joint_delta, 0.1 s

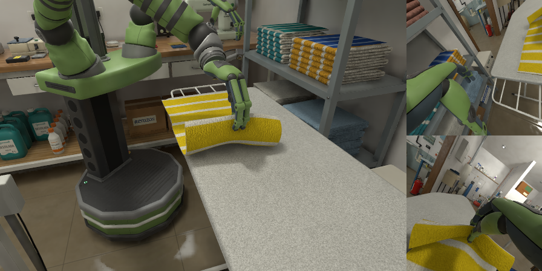R joints 9 48 14 91 -120 63 123, 810 -355 969, 33 -32 -89, 63 -62 46, 5, tips 15 34 147, 23 53 144, 6 54 144. L joints -74 13 -67 133 -58 12 58, 515 197 1054, 0 0 -100, -100 0 0, 118, tips 15 27 141, 23 -110 144, 6 -110 144. Torso joints 494. Camera 996 -828 1236, -43 75 -51, 87 48 -3

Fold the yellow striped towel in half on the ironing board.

R507542481478447503545495t502523496i497485493m499491496
